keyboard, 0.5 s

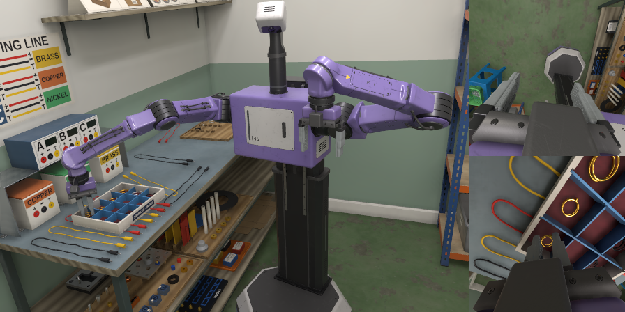R -587 675 1250, 0 100 0, 93 0 36, 21. L 211 412 1033, 0 100 0, -82 0 57, 94. Base. Camera 714, -3 37 93, 100 8 0

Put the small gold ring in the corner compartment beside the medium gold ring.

R> f10 x21
